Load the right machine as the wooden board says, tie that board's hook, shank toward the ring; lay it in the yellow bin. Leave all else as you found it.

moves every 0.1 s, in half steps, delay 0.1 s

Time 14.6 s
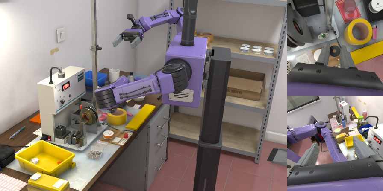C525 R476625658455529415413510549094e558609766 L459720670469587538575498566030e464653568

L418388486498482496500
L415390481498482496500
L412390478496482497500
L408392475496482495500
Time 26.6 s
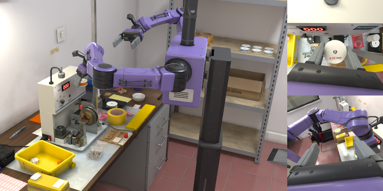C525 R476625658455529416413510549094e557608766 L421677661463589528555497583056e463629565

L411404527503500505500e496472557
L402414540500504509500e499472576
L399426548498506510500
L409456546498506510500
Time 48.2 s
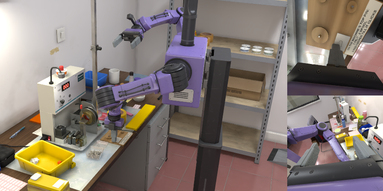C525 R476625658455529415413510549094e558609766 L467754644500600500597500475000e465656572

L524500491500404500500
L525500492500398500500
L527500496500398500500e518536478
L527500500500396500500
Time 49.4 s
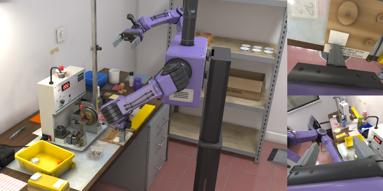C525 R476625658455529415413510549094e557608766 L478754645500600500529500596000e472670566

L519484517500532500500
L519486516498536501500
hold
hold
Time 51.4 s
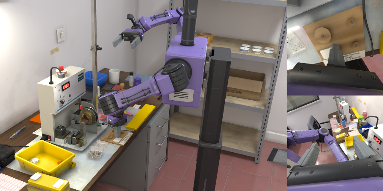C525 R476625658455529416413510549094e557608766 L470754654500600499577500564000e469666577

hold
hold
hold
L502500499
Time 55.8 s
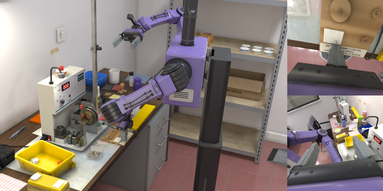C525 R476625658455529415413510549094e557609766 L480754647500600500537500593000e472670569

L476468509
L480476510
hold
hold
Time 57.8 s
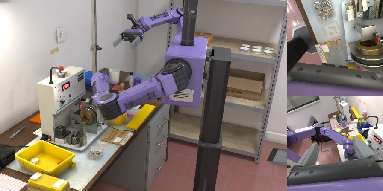C525 R476625658455529415413510549094e558609766 L448721638499600499426500567000e469659557

L441494497503442496500
L466498503502464499500
hold
hold
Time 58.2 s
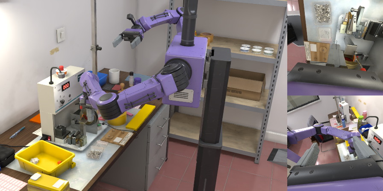C525 R476625658455529416414510549094e558609766 L437720636501600500408501540000e469660559

hold
hold
L486506518503500507500
L473510537508500516500
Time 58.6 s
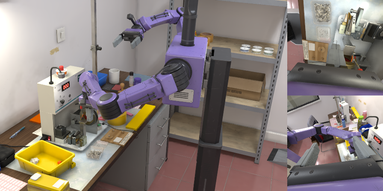C525 R476625658455529416413510549094e558609766 L436719636500600500407500538000e469660559

L464516550509500523500e501522530
L464518550509500523500e502524532
L472518538
L479516526
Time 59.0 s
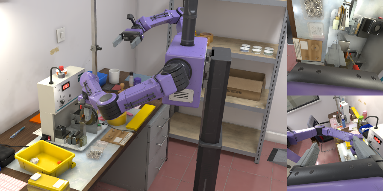C525 R476625658455529416413510549094e558609766 L432721642491600503408491537000e469662563

L488514512
L494512505
L498508501
hold
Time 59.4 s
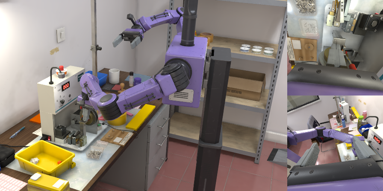C525 R476625658455529416413510549094e558609766 L429724645488599505408487537000e469664565

hold
hold
L500502500
L500500500500500500510
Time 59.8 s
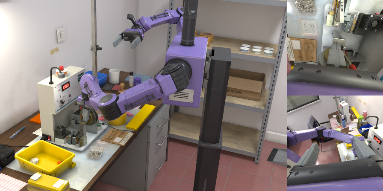C525 R476625658455529415413510549094e558609766 L429724645487599505408486537000e469664565

L500500500500500500508
hold
L498500501
hold
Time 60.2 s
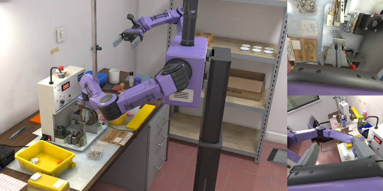C525 R476625658455529415413510549094e558609766 L429724645487599505408486537006e469664565

L501496497
L502492490498500496505
L506492471496500487500
L507496454491500477500
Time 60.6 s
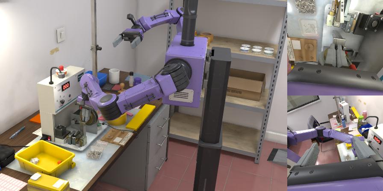C525 R476625658455529415413510549094e558609766 L429724645488599505408487537010e469664565

L507504454491500477500
L506508466493500481500
L505508487
L503504501
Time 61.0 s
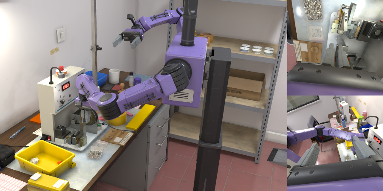C525 R476625658455529416413510549094e558609766 L430724639498600501407498538011e468662563

L503502512
L502502514
L502502517
L502502517
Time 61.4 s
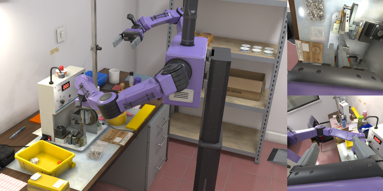C525 R476625658455529415413510549094e558609766 L431724639500600500407500538011e468662565

L502502517
L502502517
L502502519
L502500519
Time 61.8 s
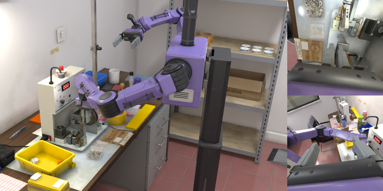C525 R476625658455529416413510549094e558609766 L431724642500600500407500537011e468662567

L500496513
L501488506
L502468499
L505446496501500502505
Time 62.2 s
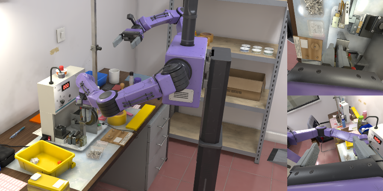C525 R476625658455529415413510549094e558609766 L431724644500600500407500538011e467662569

L502420495503500505500
L496402497503500512500
L487402502504500513500
L477412509504500513500
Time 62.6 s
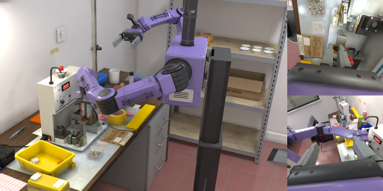C525 R476625658455529415413510549094e558609766 L431714644498600501407498538016e466657566

L464438517
L456462523503500505503
L461480521501500502503
hold
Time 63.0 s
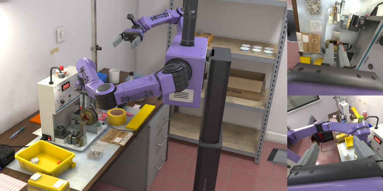C525 R476625658455529415413510549094e557609766 L427703645492600503408492537019e464652567

hold
hold
hold
hold
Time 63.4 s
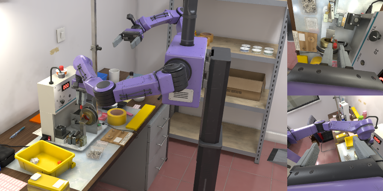C525 R475625659455529415413510549094e558609766 L424702647492600503408492537018e464651569

hold
hold
L521504488
L541512474
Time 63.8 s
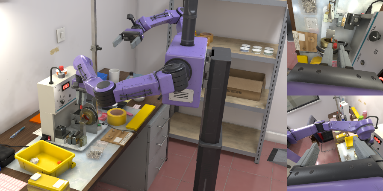C525 R476625658455529415413510549094e558609766 L424702647492600503408492537018e464651569

L545538461498500496500
L536566454497500490500e519538460
L518588454496500487500e519544475
L505600460495500485500e517546490
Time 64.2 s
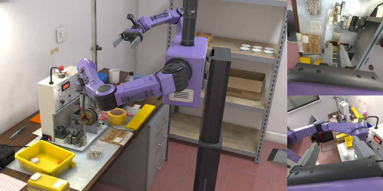C525 R476625658455529415413510549094e558609766 L430705643493600503408493537018e465654564

L499592474
L498578486
L499556494
L499536498
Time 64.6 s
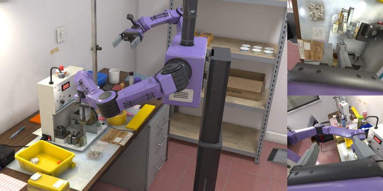C525 R475626658455530415413510549094e557609766 L430720638500600500407500538018e468660562

L500520500
L500510500
hold
hold
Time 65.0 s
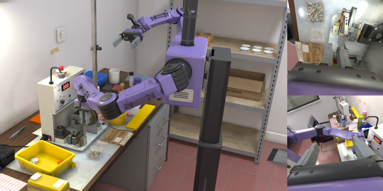C525 R476625658455529416413510549094e558609766 L430724637500600500407500538018e468662563

hold
hold
hold
hold
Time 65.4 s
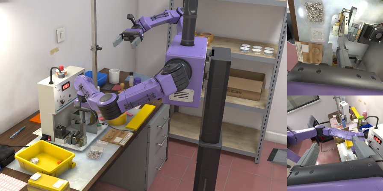C525 R476625658455529415413510549094e557609766 L430724637500600501407499538018e469662563

L500502500
L500500500
L500500504
L502500508
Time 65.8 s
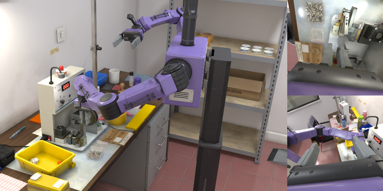C525 R476625658455529415413510549094e558609766 L430724637500600501407500538018e469662563

L502500513
L502500514
L503500516
L503498516
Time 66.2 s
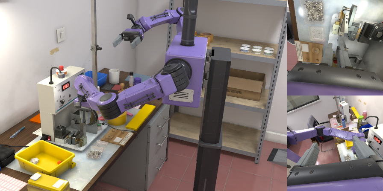C525 R476625658455529416413510549094e557609766 L430724639500600500407500537018e468662564

L501494511
L499486503
L498468496
L500446496
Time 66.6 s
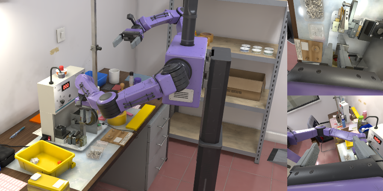C525 R476625658455529415413510549094e558609766 L431724641500600500407500538018e468662565

L500422504503500505500
L501404515503500510500
L493402523504500513500
L484412527504500513500
